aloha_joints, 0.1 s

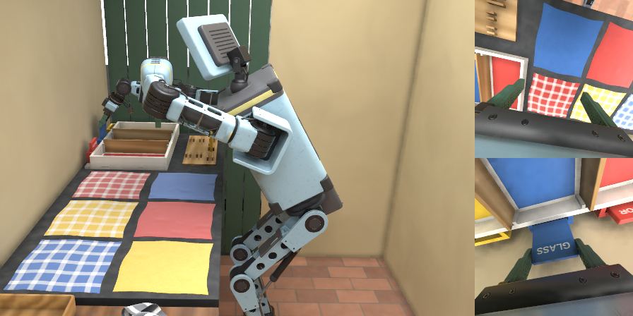R joints 111 37 -63 50 66 -69 9, 767 -414 933, 54 1 -84, -1 100 0, 79. L joints 143 8 -84 91 -68 98 -94, 431 -30 1066, 0 0 -100, 0 100 0, 110. Torso joints 361. Base. Camera 165 1652 1569, -2 -93 -36, -100 1 3
[2.488, 0.142, -1.471, 1.588, -1.181, 1.710, -1.647, 1.00, 1.939, 0.654, -1.103, 0.870, 1.148, -1.201, 0.156, 0.72, 0.361, 0.000, 0.000, 0.000]

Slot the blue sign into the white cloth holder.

[2.488, 0.142, -1.471, 1.589, -1.181, 1.710, -1.646, 1.00, 1.932, 0.656, -1.102, 0.877, 1.145, -1.196, 0.160, 0.63, 0.361, 0.000, 0.000, 0.000]
